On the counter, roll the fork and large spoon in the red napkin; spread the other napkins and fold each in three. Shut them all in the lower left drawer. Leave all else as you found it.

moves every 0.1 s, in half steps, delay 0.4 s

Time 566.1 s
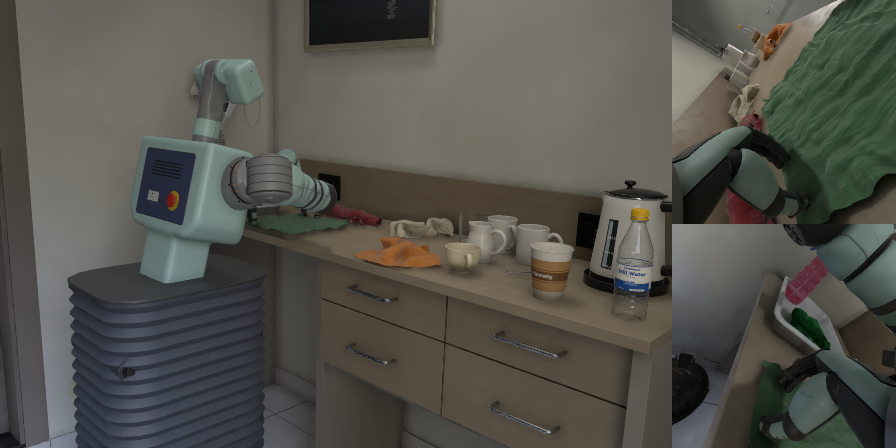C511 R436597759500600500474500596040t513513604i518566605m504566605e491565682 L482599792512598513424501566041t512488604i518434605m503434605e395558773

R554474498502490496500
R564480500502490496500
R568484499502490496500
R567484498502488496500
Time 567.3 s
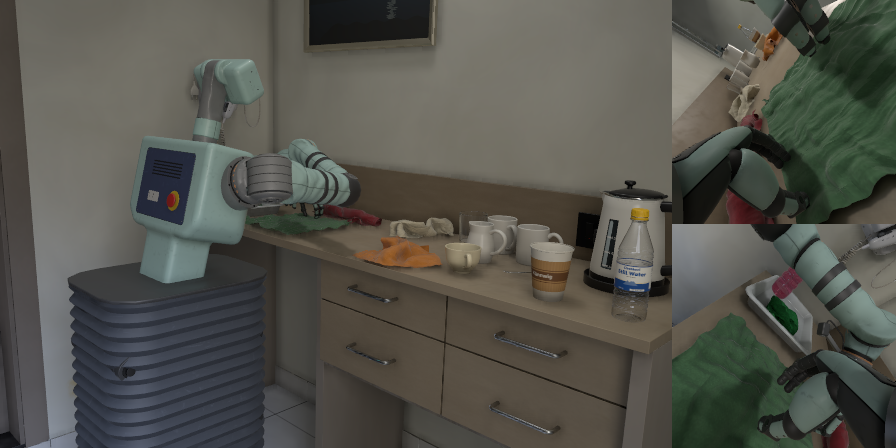C511 R470583760507600503456500590041t513513605i518566605m504566605e508559674 L482599792512598513424501566041t512488604i518434605m503434605e395558773

R565514505503490495500
R562512504502492496500
R544510502503494497500 Li501496500
R526508499502496499500
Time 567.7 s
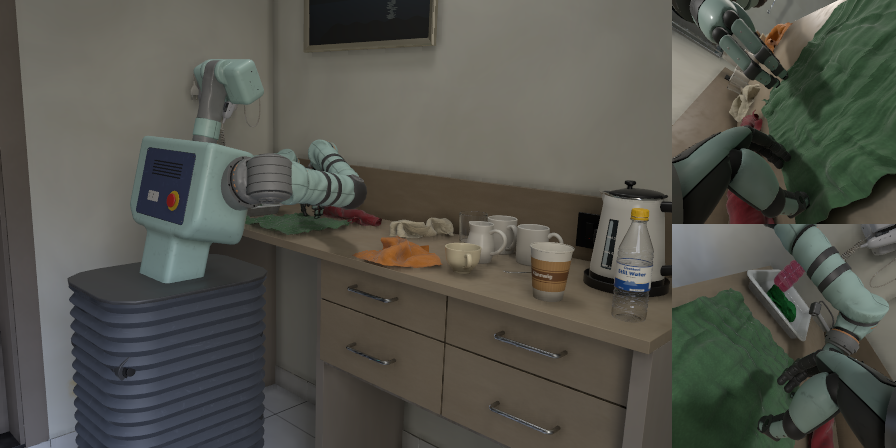C511 R483585761510599506449500586041t513513605i518566605m504566605e511560671 L482598792512598513424501566041t512488604i518434606m503434605e395558773

R523510499500498497500
R526514499500498497500
R528516499502496499500
R528516499502496499500
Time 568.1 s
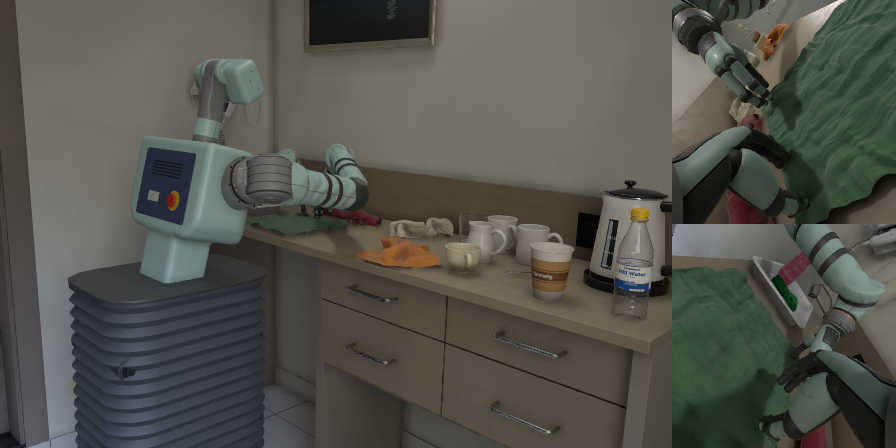C511 R495588762511599508444499583041t513513605i518566605m504566605e512561670 L482599792512598513424501566041t512488604i518434606m503434605e395558773

R528516499502496499500
R528516499502496499500
R526518499502498499500
R520518499502498499500
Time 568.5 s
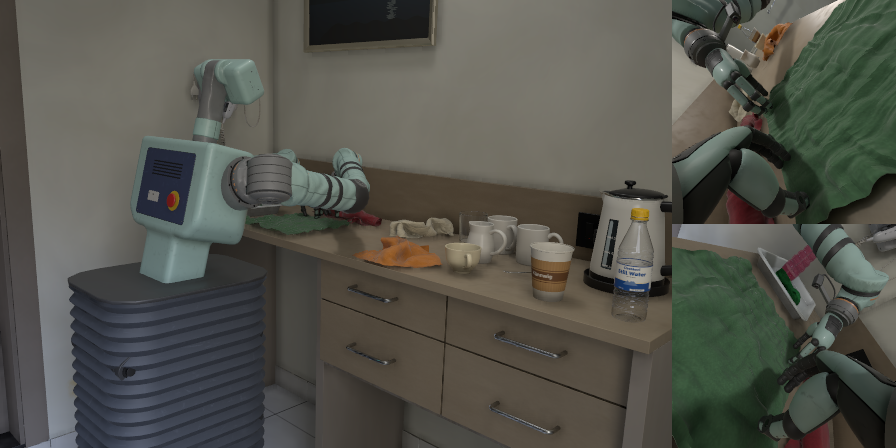C511 R501592762512599509442500581041t513513605i518566605m504566605e512562669 L482599792512598513424501566041t512488604i518434605m503434605e395558773

R511516498500498497500
R503514497
R500508497
hold
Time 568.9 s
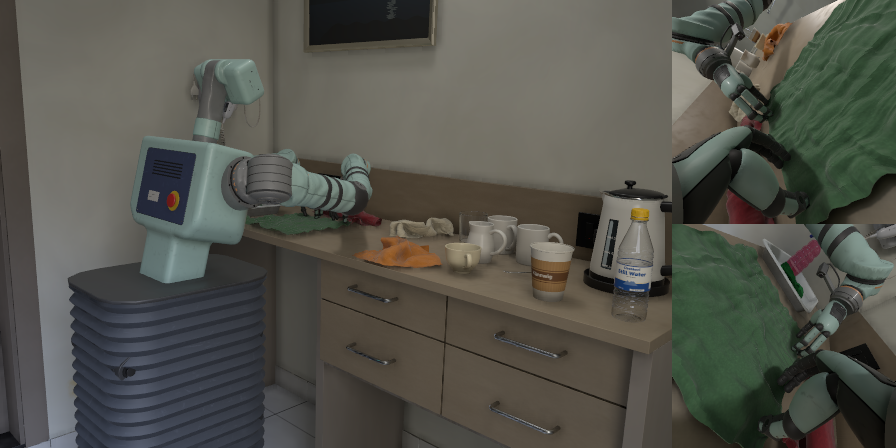C511 R506596763513599510440500580041t513513605i518566605m504566605e512564669 L482599792512598513424501566041t512488604i518434605m503434605e395558773

R500504497500500500500
hold
hold
Rt500503500i500498500m500497500 L500504497t500497500i500501500m500502500
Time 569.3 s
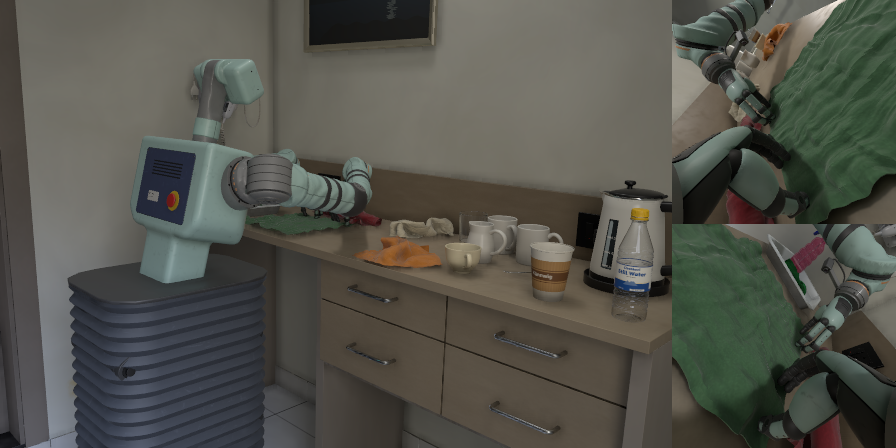C511 R507599763514599511440500580040t513513605i518565605m504566605e511565669 L482599792512598513424501566041t512488604i518434605m503434605e395558773

R499502498t500505500i500495500m500495500 L502504496t500495500i500505500m500505500
hold
R500502500t500505500m500495500 L502504496t500496500i500505500m500505500
R498502501t500505500i500495500m500495500 Lt500496500i500505500m500505500
Rt500505500m500495500 L500504497i500505500
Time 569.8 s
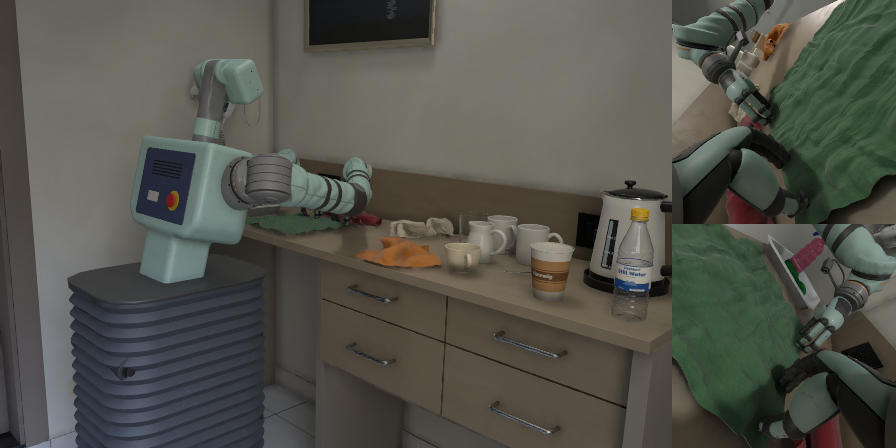C511 R507599763513599511439499580037t512514605i517564605m504563605e511565669 L482599792512598513424501566038t512486604i518435605m503436605e395558773

R499502498t500505500i500496500m500495500 L500504497t500496500m500505500
R499502498t500506500i500495500m500495500 L500504497t500496500i501505500m500505500
R499504498t500506500m500495500 L500504497t500496500i501505500
R499504498t500505500i500495500m500495500 Lt500496500i501505500m500505500
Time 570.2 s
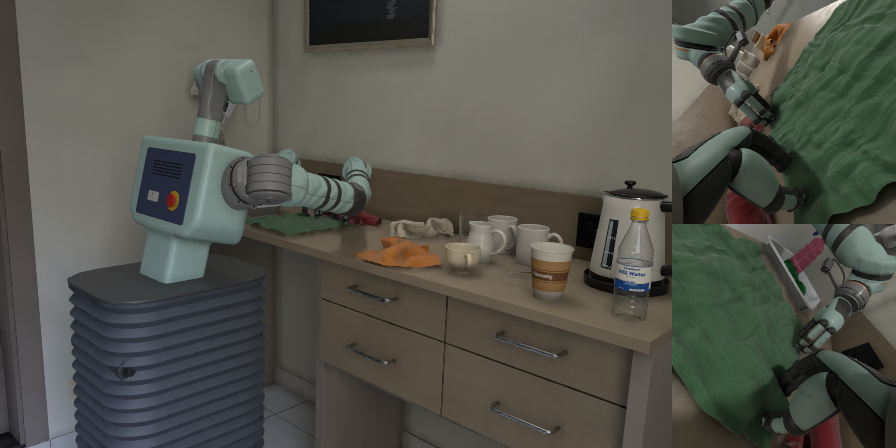C511 R507599764513599511439499580027t512519605i517561605m504558605e510564670 L483599791512598513425501566028t513481604i517439605m503442605e396558773

R499504498t501506500i501495500m500495500 L500504497t500496500i500505500m500505500
R499504498t501506500i501495500m500495500 Lt500496500i500505500m500505500
R499504498t500506500i501495500m500495500 L502504499t500496500i500506500m500505500
R499504498t500506500i500494500m500495500 Lt500496500i500506500m500505500
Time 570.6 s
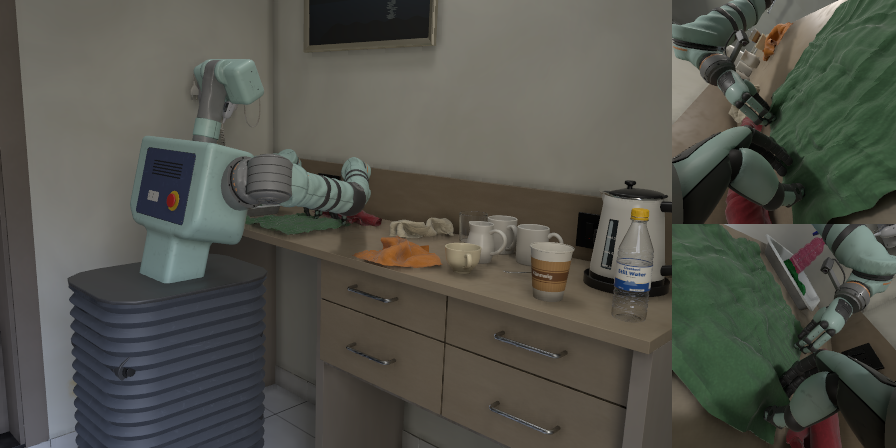C511 R506599764513599511439499580018t512524605i517558605m504553605e510564670 L483599790512598513424501566021t513478604i517442605m503446605e396558773

Rt500506500i500494500m500495500 L499504498t500496500i500506500m500505500
R500504500t500506500i500494500m500495500 L500506497t500496500i500507499m500505500
Rt500507499i500493499m500494499 Lt500496500i500507499m500505500
Rt500508499i500493500m500494500 Lt500495500i501507499m500505500
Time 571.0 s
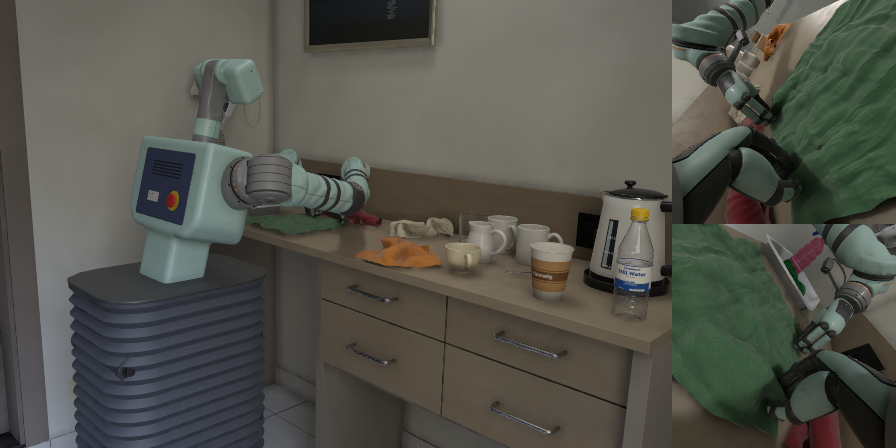C511 R506599764513599511440499580007t513530605i518553605m504547605e510564671 L484598790512598513425501566012t513473604i517445606m503452605e396558773

Rt500507499i500492499m500494499 Lt500495500i501507500m500505500
Rt500507498i500496498m500497498 Lt500494499i500507499
R502506496t500514496i500491497m501493497 Lt500494500i500508499
Rt501518494i499488496m501492496 Lt500493500i500504499
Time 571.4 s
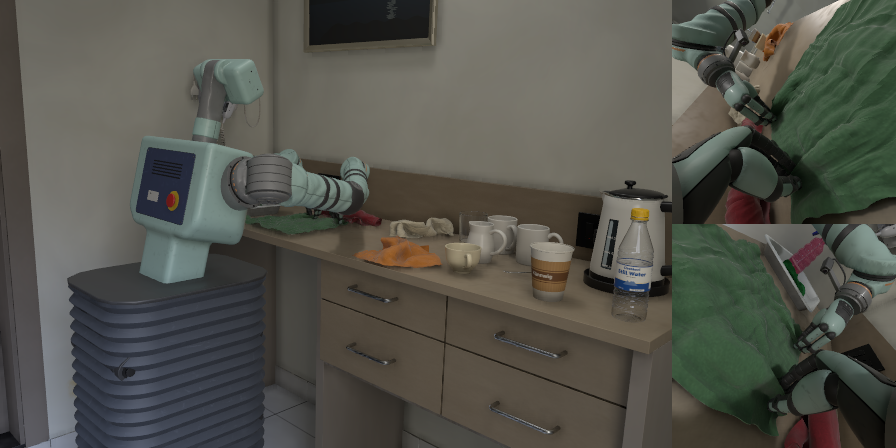C511 R505598765513599511439499580000t513534606i518550606m503543606e509564671 L484598790512598513424501566004t513470605i517449606m503457606e396558773

L497506503t500492499
Lt500493498i499507498m501504498
Lt501487496i499511496m501506497
Lt501484495i499514495m501507496
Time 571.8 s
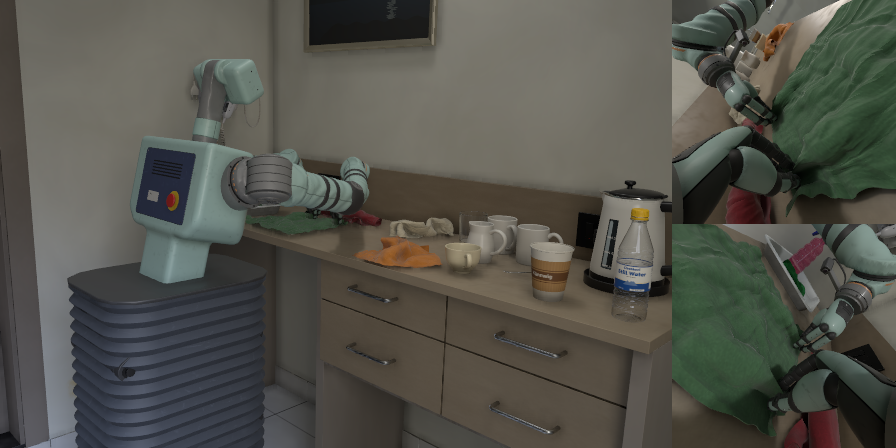C511 R505598765513599511439499580000t514534606i518549607m503543607e509564671 L484598789512598513424501566000t513467606i518452607m503459607e397558773

hold
hold
hold
hold
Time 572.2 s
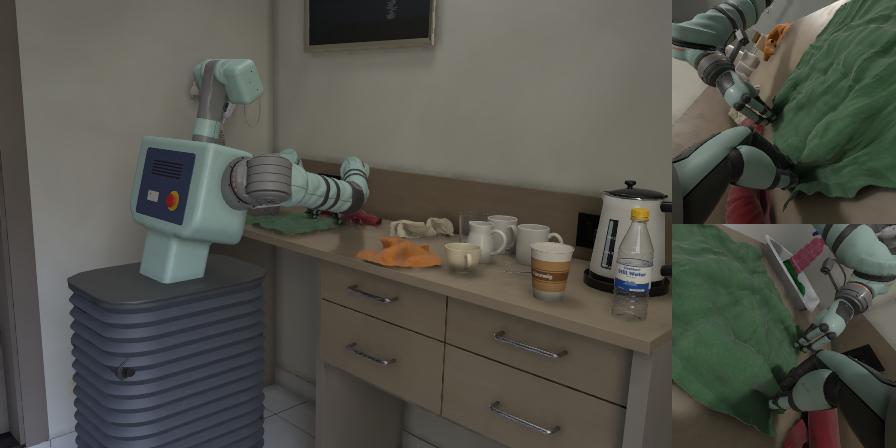C511 R505598765513599511439499580000t514535606i518548607m503542607e509564671 L484598790512598513425501566000t513466606i518454606m503459607e397558773

R502498496t500520492i499486494m501490495 L494498500503500500500t502481493i497514494m501508496
R499490496500500497500t500522492 L493490498t502480493i496515494
R496476493502500496500i499486494 L493478498504500499500t502479492
R494466490503500495500 L490466495506500498500i494512495e488480505
R490462488505500493500t499521492 L488462492506500495500
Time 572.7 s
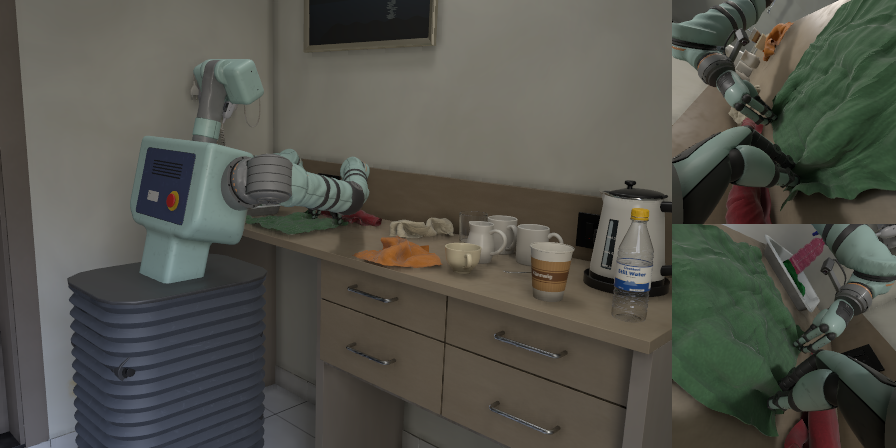C511 R505598765513599511439499580000t514535606i518548607m503543607e509564671 L484598790512598513425501566000t513465606i520455606m503459607e397558773

R488464486505500493500 L485464489506500495500
R490466485506500492500 L487466488508500493500
R490468485506500492500 L487468488508500493500
R488468484506500492500 L485468486508500493500
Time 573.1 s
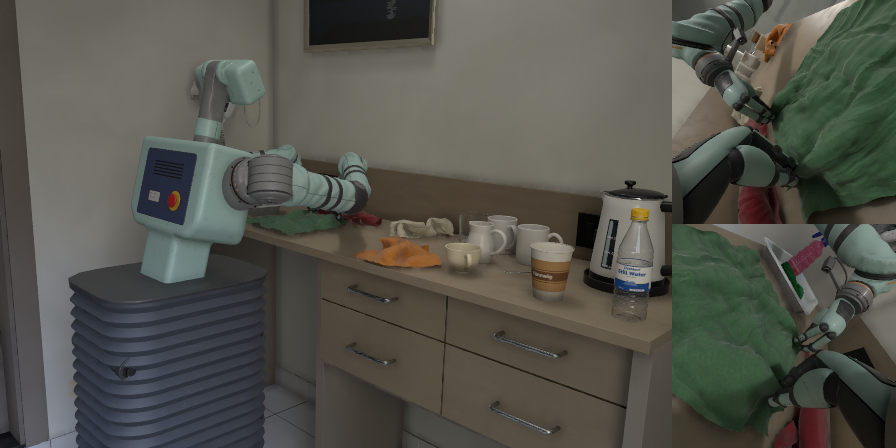C511 R504593764517598513439500580000t516536606i517547606m506543608e512563670 L482593789514598517425500566000t513465606i523460605m502459607e392555774

R488468484506500492500 L485468486509500492500
R490474485506500492500 L488474489509500495500
R494480490503500495500 L491480492506500498500
R496490493500500497500
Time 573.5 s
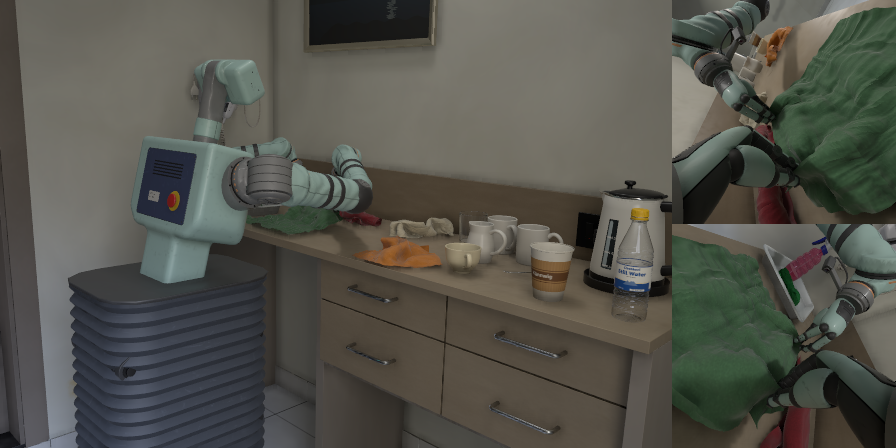C511 R502586762523596518439499580000t516536606i517547606m506543608e515562667 L480586787519596522425500566000t513465606i523459605m502459607e386552775

L497494497
R502498496
L499496498
hold
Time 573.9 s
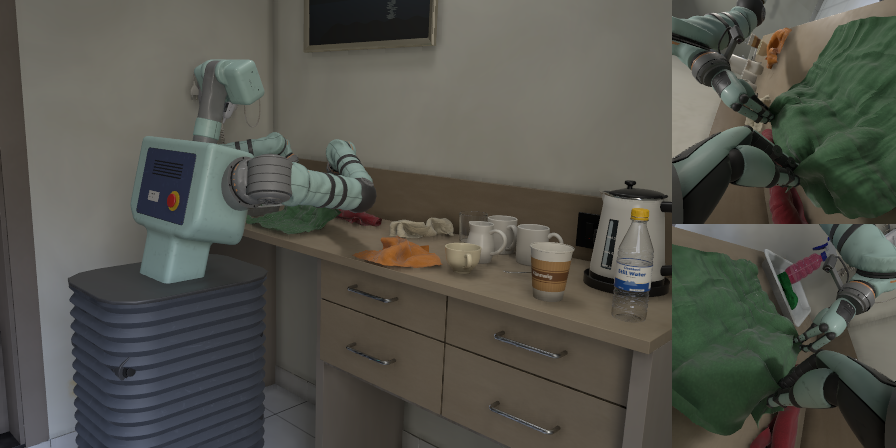C511 R500582760527594521439500579000t516536606i517547606m506543608e517561666 L478582785522594526425500566000t513465606i523459605m502459607e382550775

R500496494
R496496493502500499500 L493496495502500499500
R492496488503500497500 L489496491503500497500
R487496482503500495500 L483496486505500496500
R480494477503502495500 L477494480505500496500
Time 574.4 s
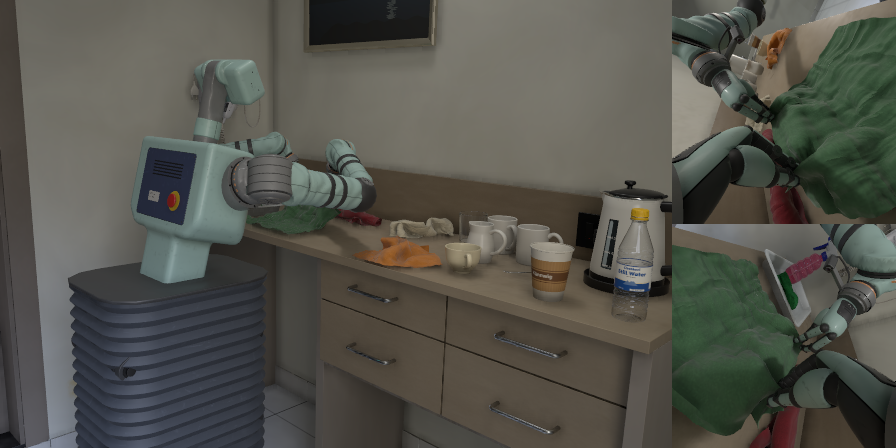C511 R500582760527594521439500579000t516536606i517547606m506543608e517561665 L478582785522594526425500566000t513465606i523459605m502459607e382550775

R476494476503502495500 L475494477506500495500
R475496474505500493500 L473496478507500496500
R476498476505500493500 L473498478506500498500
R476502476503500495500 L475502477505500496500
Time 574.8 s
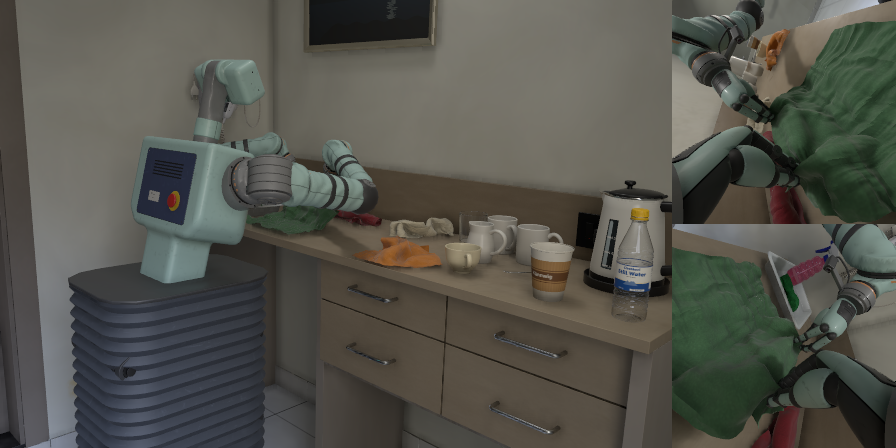C511 R497581758530593523440500580000t516536606i517547606m506543608e518562663 L475582783525593528425500566000t513465606i523459605m502459607e377550775

R476506476502500496500 L473506478505500496500
R476510476503500497500 L475508480503500497500
R478512477503500497500 L475510480503500497500
R480512477502500496500 L476512478503500497500
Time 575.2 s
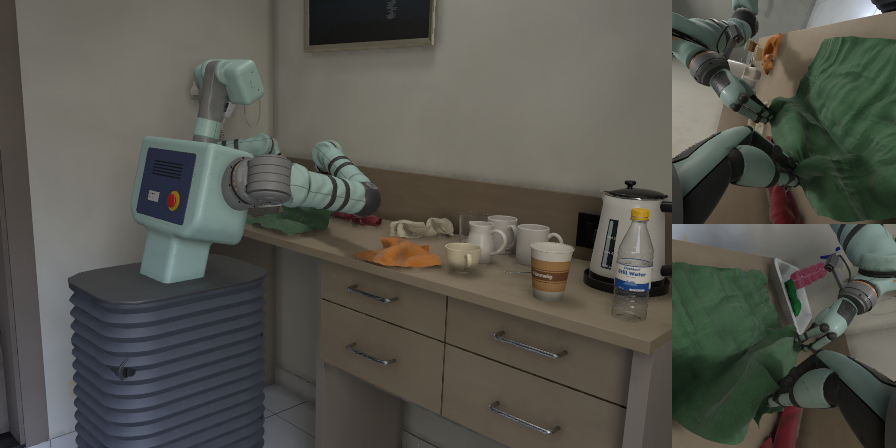C511 R492581754533591526440500580000t516536606i517547606m506543608e519563661 L471582779528591532425500566000t513465606i523459605m502459607e371549774

R480514477502500496500 L479516481504500499500
R481518482 L480518483
R484522485 L481520484
R487520485 L484520487
